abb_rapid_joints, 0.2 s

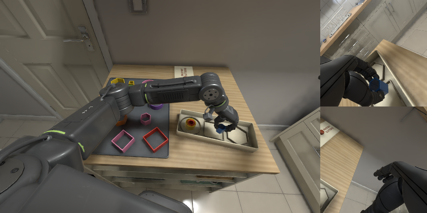R joints -6 124 23 118 -78 57 -136, 466 -295 321, 0 0 -100, 100 0 0, 81, tips 13 -10 103, 18 89 104, 3 90 105, -11 90 102, -24 88 86. L joints 67 13 -73 96 73 -67 -7, 440 -122 92, -1 0 -100, -10 99 0, 21, tips 13 -23 104, 20 -56 105, 5 -57 105, -8 -35 47, -18 -35 43. Torso joints 704. Base. Head 18 51. Camera 126 23 529, 60 20 -77, 32 -95 0
T_ROB_R: MoveAbsJ [-6.2,124.2,22.8,118.2,-78.0,57.1,-136.0], vmax, fine, tool0;
T_ROB_R: g_MoveTo 80.6;
T_ROB_R: Set_thumb [12.5,-10.3,103.3];
T_ROB_R: Set_index [17.8,89.0,104.3];
T_ROB_R: Set_middle [3.3,89.6,105.3];
T_ROB_R: Set_ring [-10.5,89.9,102.2];
T_ROB_R: Set_little [-23.7,87.8,85.8];
T_ROB_L: MoveAbsJ [67.0,12.5,-72.7,96.2,72.9,-66.9,-6.6], vmax, fine, tool0;
T_ROB_L: g_MoveTo 21.3;
T_ROB_L: Set_thumb [12.8,-22.6,104.4];
T_ROB_L: Set_index [19.5,-56.4,105.0];
T_ROB_L: Set_middle [5.2,-56.5,105.1];
T_ROB_L: Set_ring [-8.2,-35.3,47.2];
T_ROB_L: Set_little [-18.2,-34.8,43.1];
Set_torso [703.9];
Set_base [0.0,0.0,0.0];
Set_head [18.4,50.6];

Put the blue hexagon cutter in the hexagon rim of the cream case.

T_ROB_R: MoveAbsJ [-6.1,124.2,22.8,118.2,-78.0,57.1,-136.0], vmax, fine, tool0;
T_ROB_L: MoveAbsJ [68.5,0.0,-73.4,78.5,73.2,-64.5,-13.1], vmax, fine, tool0;
T_ROB_L: g_MoveTo 6.3;
T_ROB_L: Set_thumb [13.8,-36.2,100.5];
T_ROB_L: Set_index [18.9,-50.1,103.3];
T_ROB_L: Set_middle [4.5,-50.2,102.4];
T_ROB_L: Set_ring [-8.2,-35.5,46.9];
T_ROB_L: Set_little [-17.9,-34.8,43.1];
Set_base [-0.1,-0.1,0.0];
